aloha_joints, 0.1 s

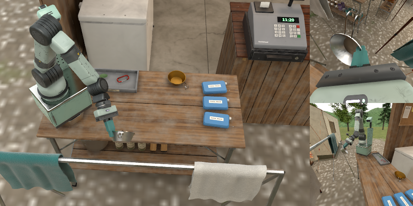R joints -9 14 10 133 -115 37 -58, 490 7 352, 78 -29 -55, -15 -95 29, 2. Camera 1182 -357 1610, -44 40 -80, 66 75 0
[-0.152, 0.244, 0.177, 2.321, -2.002, 0.646, -1.018, 0.02]

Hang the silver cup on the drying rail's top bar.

[-0.117, 0.263, 0.144, 2.334, -2.193, 0.790, -0.927, 0.00]
